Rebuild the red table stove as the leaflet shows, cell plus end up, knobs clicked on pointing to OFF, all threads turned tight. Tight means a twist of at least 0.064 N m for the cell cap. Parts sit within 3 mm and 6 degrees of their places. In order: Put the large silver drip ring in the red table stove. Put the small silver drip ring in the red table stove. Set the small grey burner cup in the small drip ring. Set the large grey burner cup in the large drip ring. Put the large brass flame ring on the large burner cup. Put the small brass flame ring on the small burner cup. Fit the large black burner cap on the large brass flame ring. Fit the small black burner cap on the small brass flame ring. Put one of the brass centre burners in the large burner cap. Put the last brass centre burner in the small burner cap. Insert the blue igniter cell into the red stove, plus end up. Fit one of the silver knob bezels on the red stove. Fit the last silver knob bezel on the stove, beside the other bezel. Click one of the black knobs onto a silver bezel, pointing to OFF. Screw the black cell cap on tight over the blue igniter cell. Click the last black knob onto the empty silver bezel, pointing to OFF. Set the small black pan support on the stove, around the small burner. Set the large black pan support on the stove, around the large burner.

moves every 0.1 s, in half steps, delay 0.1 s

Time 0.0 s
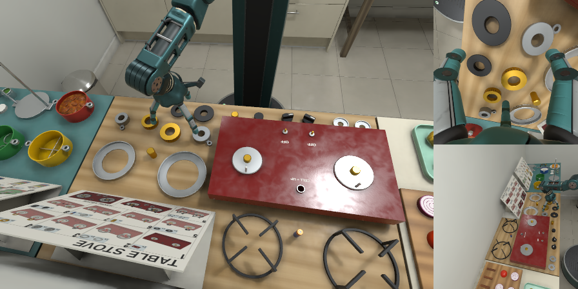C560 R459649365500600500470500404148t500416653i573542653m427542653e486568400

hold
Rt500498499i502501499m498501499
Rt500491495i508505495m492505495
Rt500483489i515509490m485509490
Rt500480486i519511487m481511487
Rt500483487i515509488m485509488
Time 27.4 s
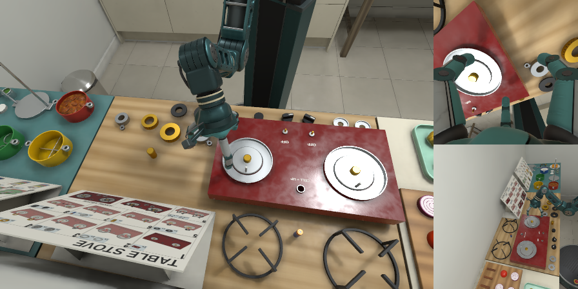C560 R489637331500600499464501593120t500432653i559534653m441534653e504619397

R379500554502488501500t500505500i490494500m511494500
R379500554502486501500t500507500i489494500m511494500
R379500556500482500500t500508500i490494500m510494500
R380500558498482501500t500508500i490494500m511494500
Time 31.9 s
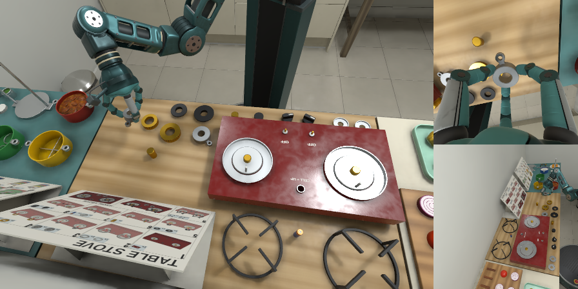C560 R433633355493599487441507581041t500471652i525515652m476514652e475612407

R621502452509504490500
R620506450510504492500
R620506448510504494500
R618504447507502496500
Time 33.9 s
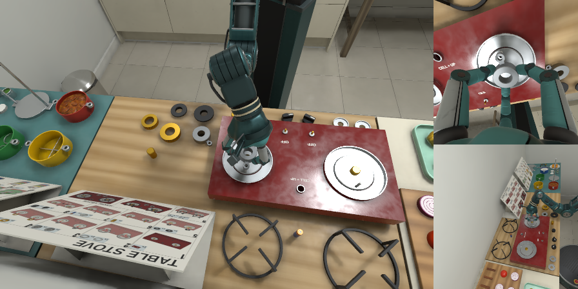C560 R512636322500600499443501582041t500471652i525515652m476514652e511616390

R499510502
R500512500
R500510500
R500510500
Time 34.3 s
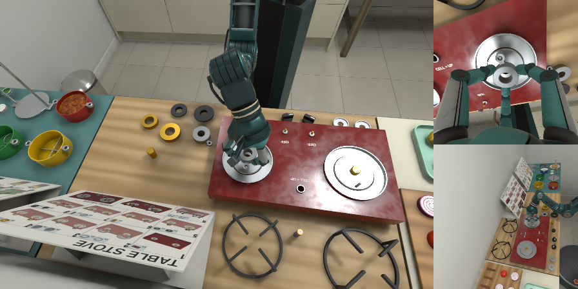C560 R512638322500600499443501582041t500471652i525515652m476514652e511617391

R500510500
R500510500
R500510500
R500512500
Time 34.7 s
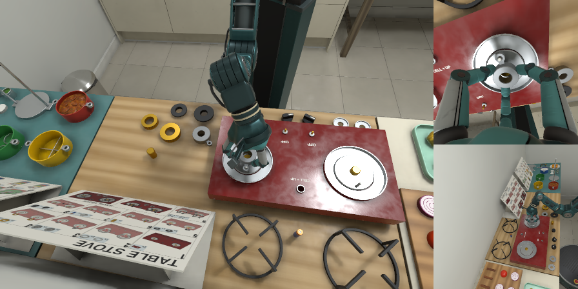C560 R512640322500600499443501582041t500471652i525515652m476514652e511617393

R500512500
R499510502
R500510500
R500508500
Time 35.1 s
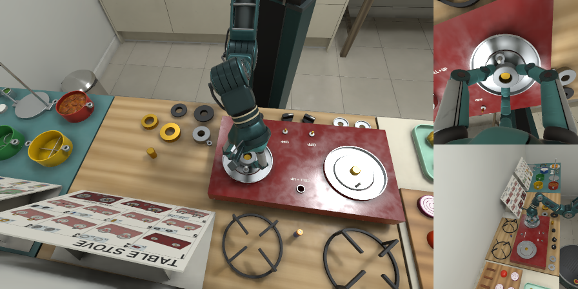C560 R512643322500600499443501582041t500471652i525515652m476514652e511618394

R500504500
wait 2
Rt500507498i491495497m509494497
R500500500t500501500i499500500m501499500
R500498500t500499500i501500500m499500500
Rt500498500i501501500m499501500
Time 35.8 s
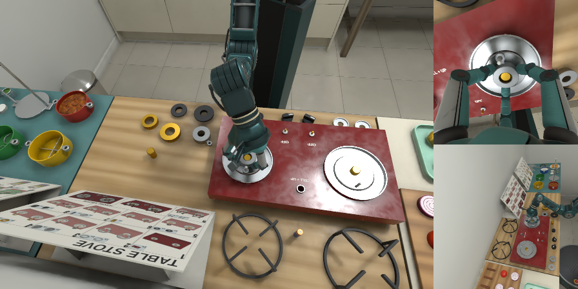C560 R512643322500600499443501582043t500470653i526515653m475514653e511618394

Rt500498500i501501500m498501500
Rt500498500i502501500m498501500
Rt500496500i504502500m495503500
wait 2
R500476500
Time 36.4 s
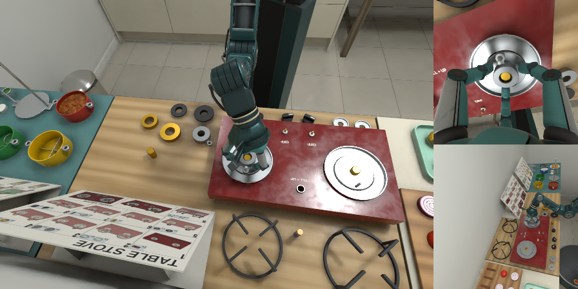C560 R512643322500600499443501582053t500465653i531518653m470517653e511618394

R492454506500504500500t500498500i502501500m498501500
R463456529500516500500t500494500i506503500m494503500
R429474555500530500500t500494500
R410488571500540500500
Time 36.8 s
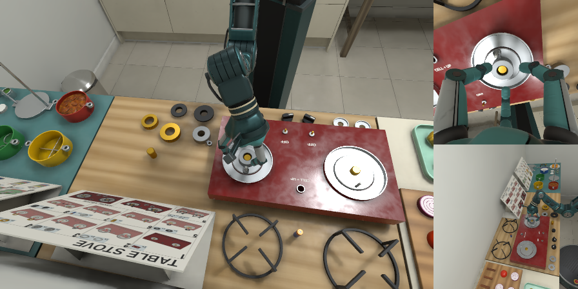C560 R508636325500600499447501585059t500462653i533519653m467519653e510617393

R404500577502546501500
R407516582502548499500
R414534580502546501500
R429558570502540501500
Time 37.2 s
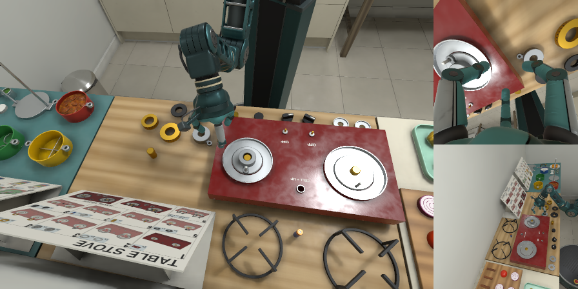C560 R486637343501600499482501598067t500458653i537521653m464521653e504624408

R445574556502532501500
R468570533502518501500
R486554513501508502500
R498530501
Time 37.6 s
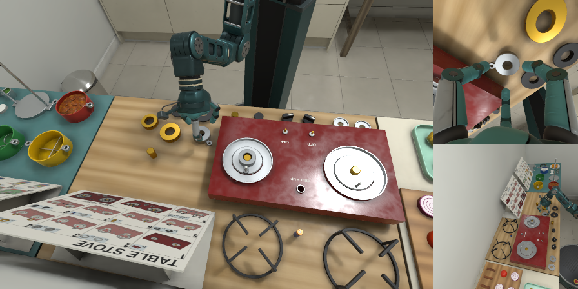C560 R476651353501600500501500600067t500458653i537521653m463521653e507627419

hold
hold
hold
R500514500
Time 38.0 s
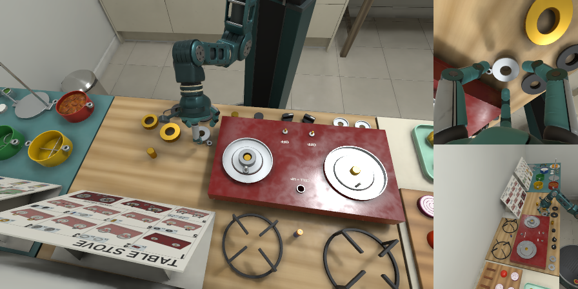C560 R476653353500600500502500600067t500458653i537521653m463521653e508627420

R500528500t500503500i497498500m503498500
R500532500t500506500i492496500m508496500
R501528498i495497500m505497500
R500518500t500506500i495497500m505497500
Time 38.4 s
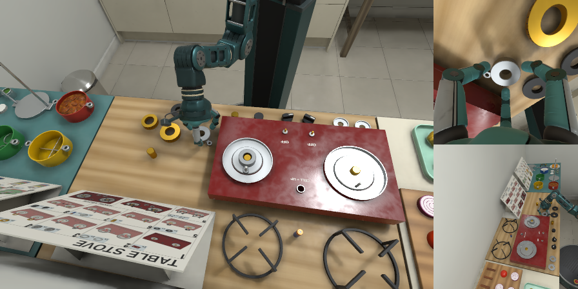C560 R476658353500600500502500600062t500461653i534520653m466520653e509628421

R500506500t500503500i499499500m501499500
Rt500505499i492496498m508496498
Rt500510496i486492495m514492495
Rt500514495i482490493m518489493
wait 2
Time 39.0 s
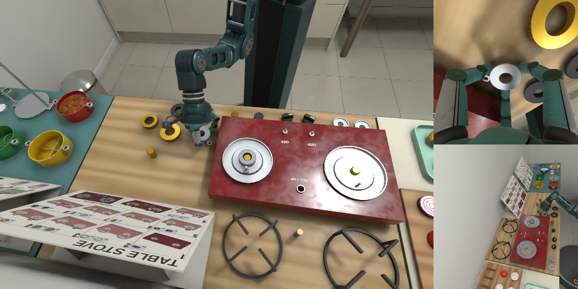C560 R476660353500600500502500600052t500465652i530517652m470517652e509628422

R500480500501498502500
R498458501503492505500
R493440502513476514500
R487434503522458525500
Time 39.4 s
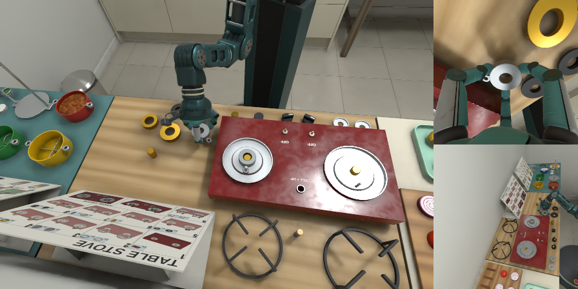C560 R476655353497600502497498600052t500465652i530517652m470517652e508628420

R483438495526444534500
R478448483525436538500
R478452467520432539500
R478454451516432540500
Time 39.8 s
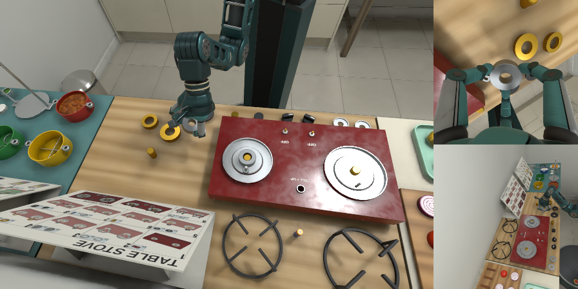C560 R471642351468594512459475588052t500465652i530517652m470517652e505624409

R482456437512430541500
R489458426508430539500
R497458420508430539500
R506460417508430539500
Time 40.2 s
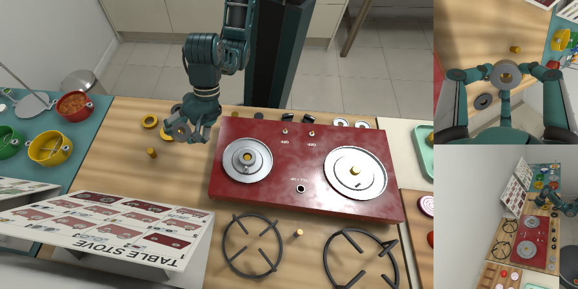C560 R467632337439579494432452556052t500465652i530517652m470517652e506620399

R518464418510430540500
R529468419510428538500
R538474421513428537500
R548478424515430535500
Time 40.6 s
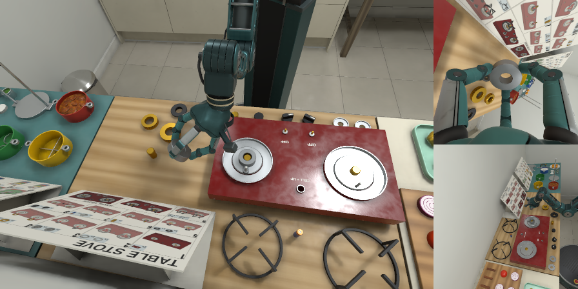C560 R471624318430561464431429513052t500465652i530517652m470517652e509617393

R557482429518428534500
R567486431518428534500
R575490438518428534500
R582494442520428532500
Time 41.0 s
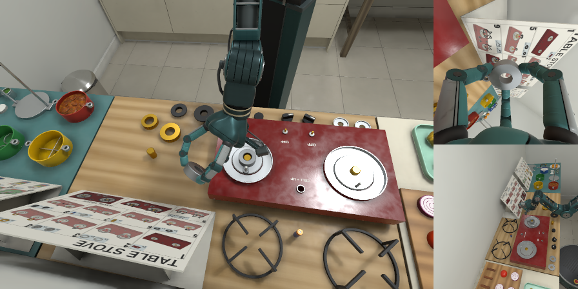C560 R486621300445550433461414468052t500465652i530517652m470517652e515614387

R586500451523428531500
R593502457523428531500
R596508466523428531500
R598512475523428529500
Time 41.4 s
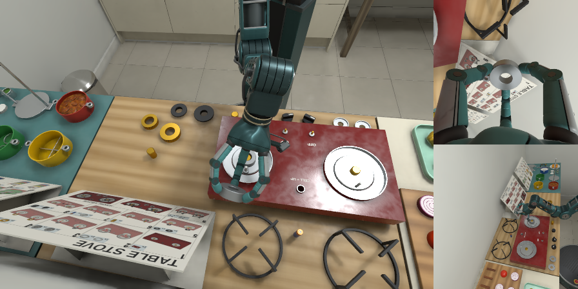C560 R507621290473553419506418444052t500465652i530517652m470517652e521611383

R601516486525430530500
R602516493525430530500
R599520502527430528500
R596522512529430529500
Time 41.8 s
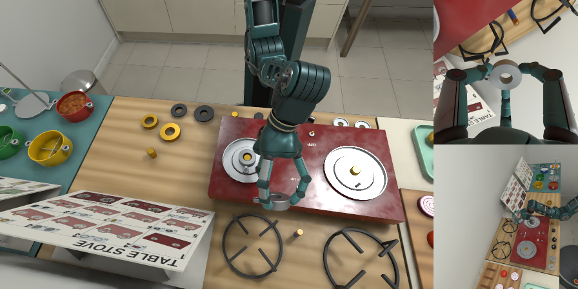C560 R529626288502566425553435445052t500465652i530517652m470517652e528607379

R594524522529430529500
R592522529530430527500
R586522536532432527500
R582518541534432528500
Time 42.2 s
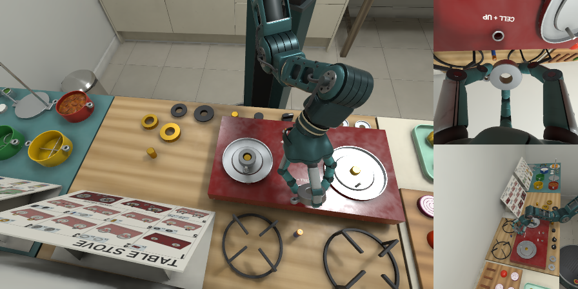C560 R547631294519581445584457467052t500465652i530517652m470517652e534605378

R579516544533430530500
R575512545529430529500
R571508542527430528500
R567504537525432530500
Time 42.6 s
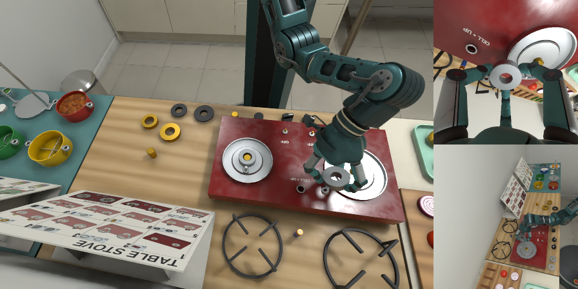C560 R564635304520595477598482508052t500465652i530517652m470517652e544599376

R565498528521432529500
R563496521515434527500
R552498514509448521500
R537502508505464514500
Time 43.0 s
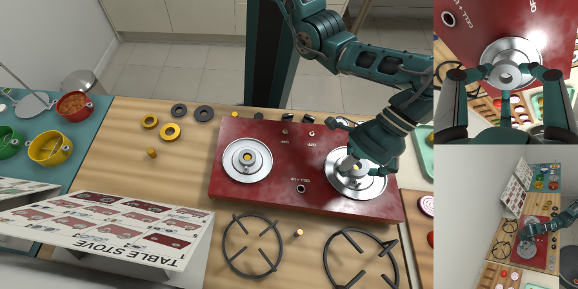C560 R578635310505600498585497553052t500465652i530517652m470517652e555592375

R518502503502482507500
hold
hold
hold
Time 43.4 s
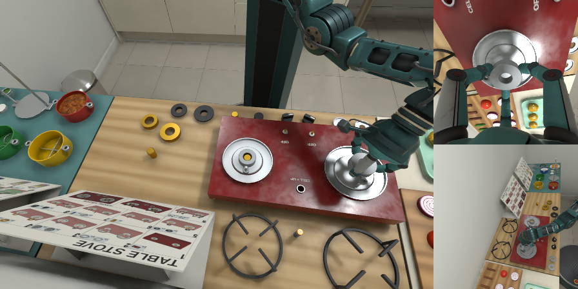C560 R581635311500600500578500563052t500465652i530517652m470517652e559589376

R500500500500500500500
hold
R500500500
R498502499
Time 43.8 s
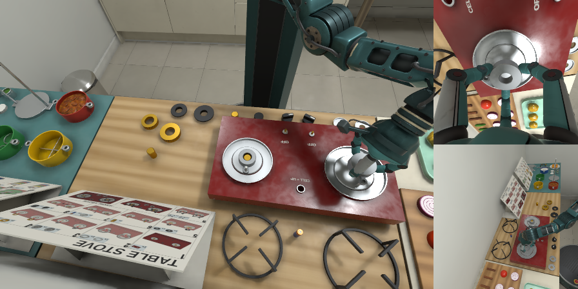C560 R581635311500600500578500563052t500465652i530517652m470517652e559589376

R498506499
R498508501
R499510502
R500510500
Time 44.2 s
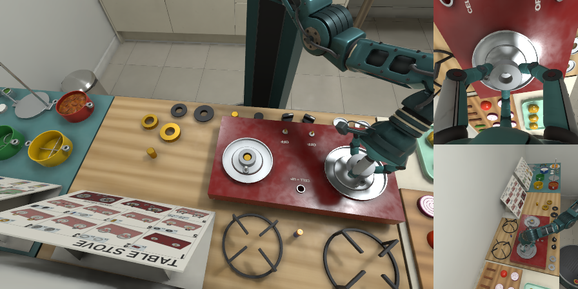C560 R581637311500600500578500562052t500465652i530517652m470517652e558590376

R500510500
R500510500
R500510500
R500510500
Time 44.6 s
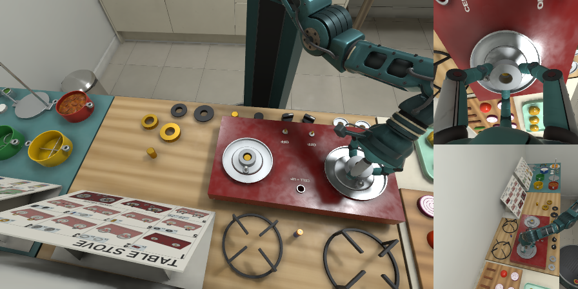C560 R581640311500600500578500563052t500465652i530517652m470517652e558590376

R500510500
R500510500
R500510500
R499510502
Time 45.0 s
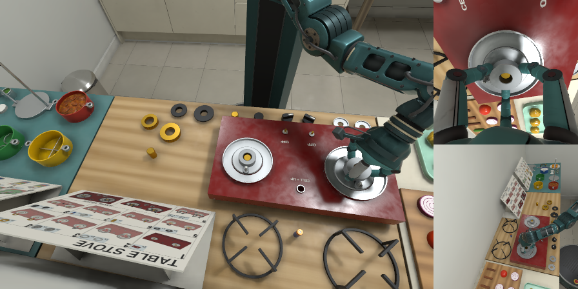C560 R581642311500600500578500562052t500465652i530517652m470517652e558590376

R499508502
R500504500
hold
hold
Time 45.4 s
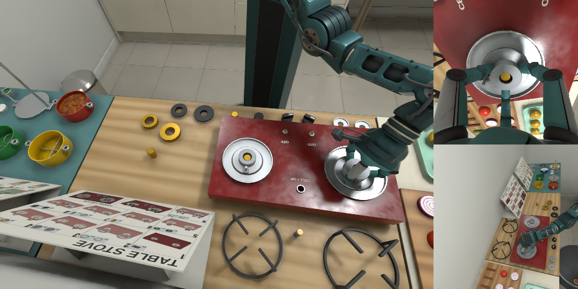C560 R581643311500600500578500563052t500465652i530517652m470517652e558591376

Rt500508498i489494497m511494497
R500500500t500502499i497498499m503498499
R500498500t500499500i501500500m499500500
Rt500499500i501501500m499501500
Rt500498500i501501500m499501500
Rt500498500i502501500m498501500
Rt500495500i505503500m495503500
hold
Ri503502500
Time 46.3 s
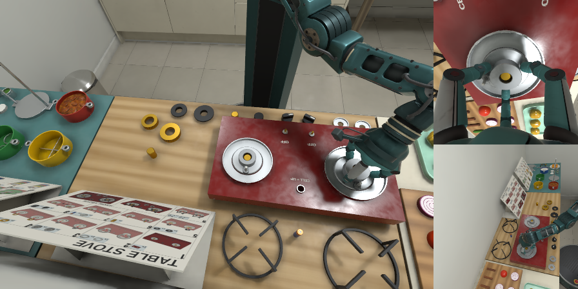C560 R581643311500600500578500563063t500460652i535520652m466520653e558591376

R498496499
R496482501
R486466505500502500500t500497500i502501500m498501500
R457456513500506500500t500495500i504503500m496502500
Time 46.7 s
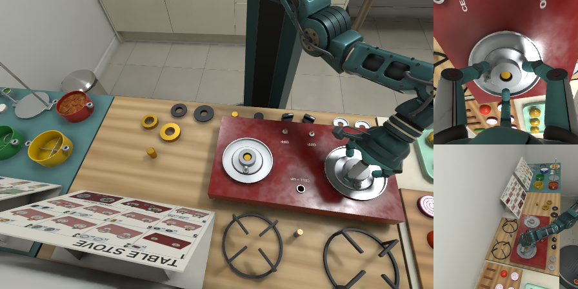C560 R580640311500600500578500562067t500458652i536521652m463521652e558591376

R423458523499508502500t500495500
R396474532498510501500
R380488536496512501500
R376496536496512501500
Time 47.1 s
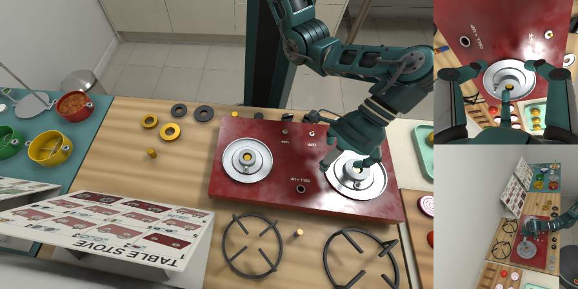C560 R563633316500600498582502557076t500453652i540523652m460523652e550600380

R376498536496512501500
R375498538495516503500
R375498538495518505500
R377496539496518505500
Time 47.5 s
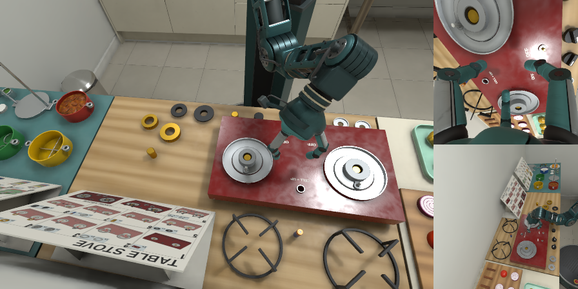C560 R536632324499600493588504548076t500453652i540523652m460523652e536612387

R377496539497520503500
R377498541499524504500
R379500541499526504500
R381500542499528504500
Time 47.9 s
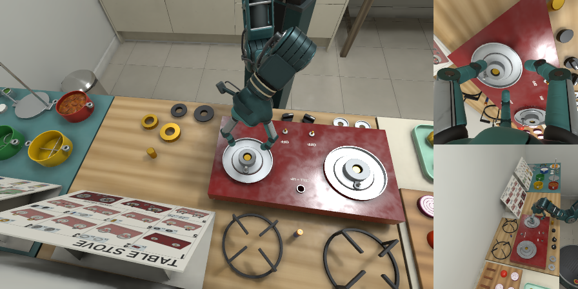C560 R510632332495600491594507533076t500453652i540523652m460523652e524618393

R382498544501528504500
R382500546501530502500
R382502546502532501500
R383512549502534499500
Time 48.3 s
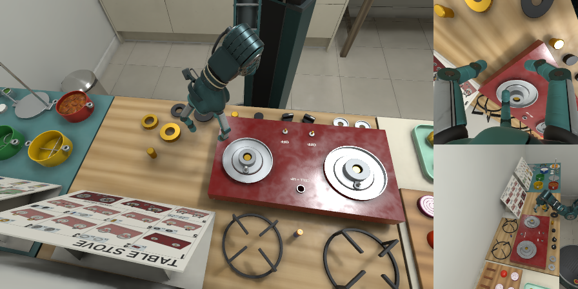C560 R484631342493599492599508512076t500453652i540523652m460523652e514620396

R385522549505534495500
R392540547506534493500
R401556543507534491500
R420572534506528493500
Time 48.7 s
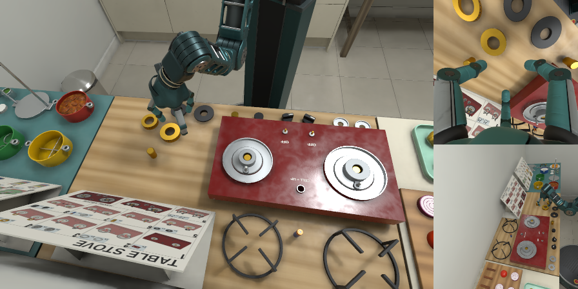C560 R457640354498600498599502483076t500453652i540523652m460523652e500620400

R444574522504520495500
R472562511
R491544504
R500522500499500502500
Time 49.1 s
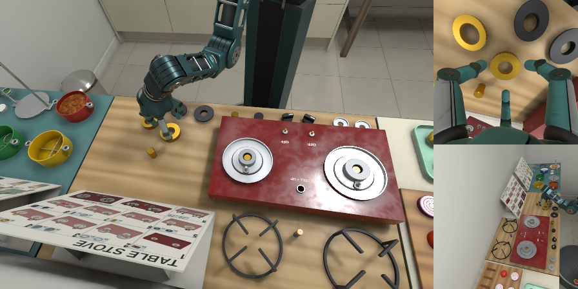C560 R449653357500600500597500475076t500453652i540523652m460523652e498621404

hold
hold
hold
R498514499
